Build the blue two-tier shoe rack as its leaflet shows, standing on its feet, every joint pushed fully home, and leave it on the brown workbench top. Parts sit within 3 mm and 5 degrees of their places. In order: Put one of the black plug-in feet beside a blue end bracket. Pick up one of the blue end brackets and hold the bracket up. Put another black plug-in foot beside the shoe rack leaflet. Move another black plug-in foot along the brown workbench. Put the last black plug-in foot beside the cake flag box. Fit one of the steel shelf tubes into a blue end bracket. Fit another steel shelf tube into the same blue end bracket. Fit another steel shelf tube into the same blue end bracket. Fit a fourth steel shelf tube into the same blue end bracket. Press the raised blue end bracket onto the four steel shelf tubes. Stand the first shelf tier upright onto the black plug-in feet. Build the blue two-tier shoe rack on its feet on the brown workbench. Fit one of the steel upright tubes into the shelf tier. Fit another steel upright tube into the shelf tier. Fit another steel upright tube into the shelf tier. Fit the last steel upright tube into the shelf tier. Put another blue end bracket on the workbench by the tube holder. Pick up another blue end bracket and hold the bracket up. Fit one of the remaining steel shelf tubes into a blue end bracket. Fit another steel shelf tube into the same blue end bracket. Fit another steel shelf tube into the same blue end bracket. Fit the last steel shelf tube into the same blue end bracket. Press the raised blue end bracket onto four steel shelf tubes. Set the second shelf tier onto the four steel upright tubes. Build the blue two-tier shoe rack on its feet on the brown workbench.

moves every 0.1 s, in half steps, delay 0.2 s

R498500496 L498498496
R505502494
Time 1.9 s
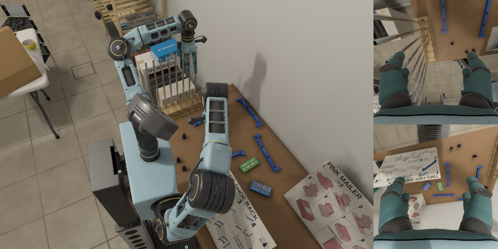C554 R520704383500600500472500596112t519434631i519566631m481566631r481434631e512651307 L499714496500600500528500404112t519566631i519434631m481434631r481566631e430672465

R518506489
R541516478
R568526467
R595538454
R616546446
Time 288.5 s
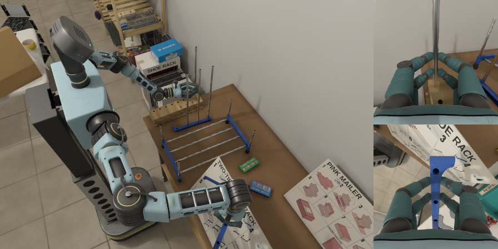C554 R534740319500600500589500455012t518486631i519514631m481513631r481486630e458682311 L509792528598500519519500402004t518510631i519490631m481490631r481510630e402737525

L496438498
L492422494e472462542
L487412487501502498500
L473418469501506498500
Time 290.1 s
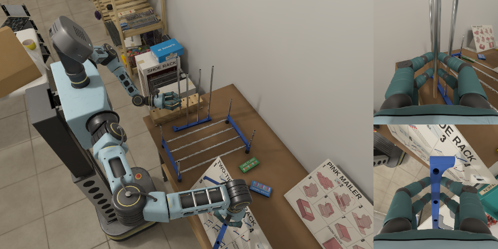C554 R534740319500600500589500455012t518486631i519514631m481513631r481486630e458681311 L484776483600499496496502400004t518510631i519490631m481490631r481510631e387733533

L478526449
L487516471497502501500
hold
hold
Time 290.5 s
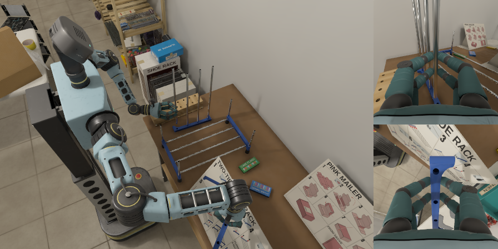C554 R534740319500600500589500455012t518486631i519514631m481513631r481486630e458682311 L480780473600500493493500400004t518510631i519490631m481490631r481510631e389738529

hold
hold
L500506500
L500514500
L501526498
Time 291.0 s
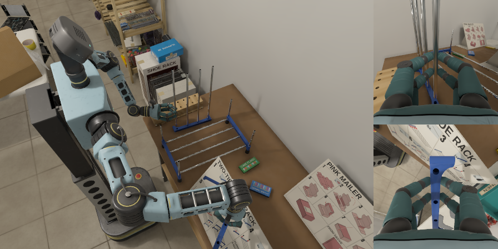C554 R534740319500600500589500455012t518486631i519514631m481513631r481486630e458682311 L480781472600500493493500400004t518510631i519490631m481490631r481510631e389738528

L501534498
L501540498
L501542498
L500536500
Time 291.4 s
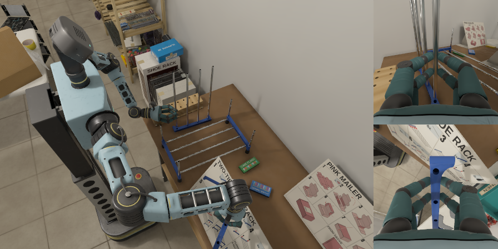C554 R534740319500600500589500455012t518486631i519514631m481513631r481486630e458682311 L481786472600500493493500400004t518510631i519490631m481490631r481510631e390741526

L497528501
L497518501501500503500
L497512501
hold
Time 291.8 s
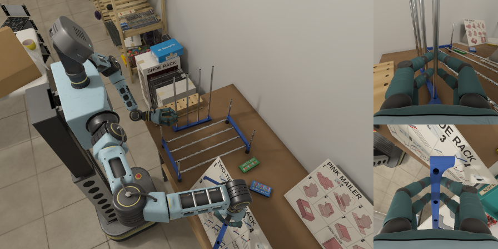C554 R534740319500600500589500455012t518486631i519514631m481513631r481486630e458682311 L481791472600500493493500400004t518510631i519490631m481490631r481510631e391743523

L497504501
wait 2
Lt500493497i500511495m500511495r500491496
Lt499500500i500499500m500499500r500499500
Lt500502500i500498500m500498500r500502500
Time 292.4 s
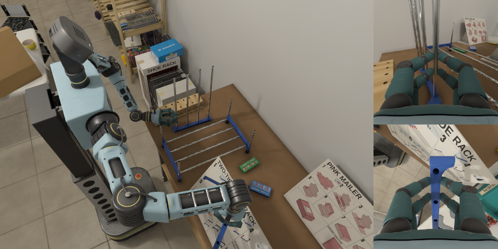C554 R534740319500600500589500455012t518486631i519514631m481513631r481486630e458682311 L481792472600501493493500400007t518511631i519487632m481487632r481511631e391743523

Lt500504500i500496500m500496500r500504500
Lt500510499i500490499m500490499r500511499
Lt501516500i500486499m500486499r500516500
Lt501512500m500489499r500511500
Lt500506500i500494500m500494500
Lt500501500
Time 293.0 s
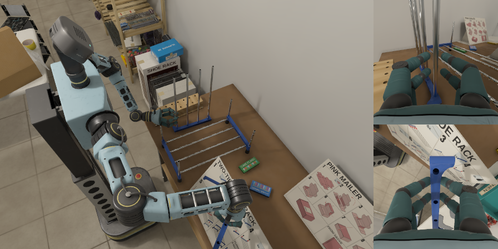C554 R534740319500600500589500455012t518486631i519514631m481513631r481486630e458682311 L481792472600501493493500400030t518523631i519478631m481478631r481523631e391743523

hold
R496496509 L493500501
R492492521502502501500 L484500501
R487484545505504503500 L467498504501500498500
R480474573511506505500 L449492508503502499500e480488519
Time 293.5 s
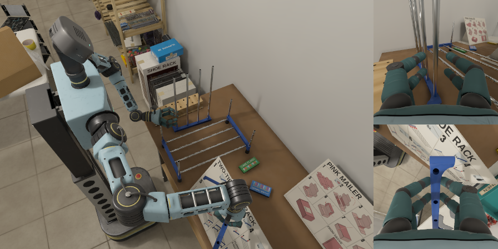C554 R534740320500600500589500455012t518486631i519514631m481513631r481486630e458682311 L481792472600501493493500400036t519526631i519474631m481474631r481526631e391743523

R472466602516508508500 L432480516508506497500
R467458626519512512500 L419462525516512495500
R464452641522514515500 L417434537527520491500
R460450648525516517500 L424406550538528487500
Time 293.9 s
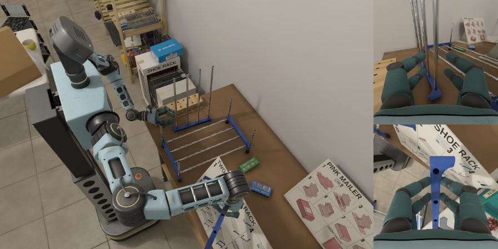C554 R531736335496600508587507451012t518486631i519514631m481513631r481486630e459682311 L471790474600501490490504401036t519526631i519474631m481474631r481526631e385739528

R459450651529518519500 L439380559545536482500
R459450651531518522500 L454362566548538479500
R460450652532518525500 L468350569550540476500
R460450652533520528500 L479346570552538472500
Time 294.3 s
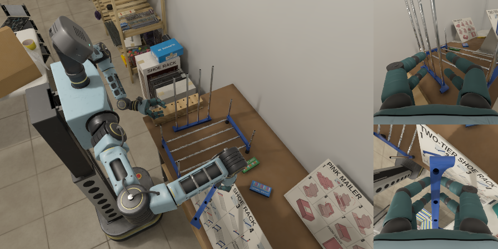C554 R525729356489597520582520446012t518486631i519514631m481513631r481486630e464688313 L461775481597498476477524406036t519526631i519474631m481474631r481526631e373722540

R460450652535520528500 L489344568551538469500
R460450652534520530500 L496342567550538467500
R460450652536520531500e553546551 L501342565546536465500
R460450652535520533500 L507342563545536464500
